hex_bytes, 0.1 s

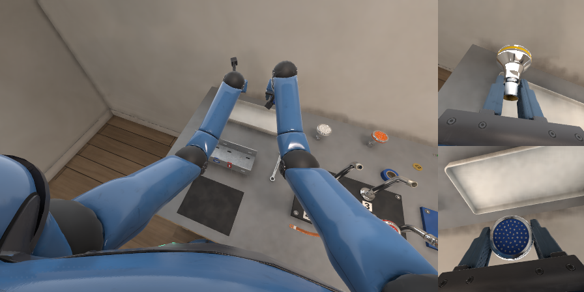R 256 586 637, 17 89 42, -92 0 38, 64. L 80 580 707, 12 68 72, 99 0 -17, 25. Base. Camera 759, 0 84 55, 100 0 0

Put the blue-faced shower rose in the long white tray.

83180B8538008008006D27BE7FF839800800800D97800800800
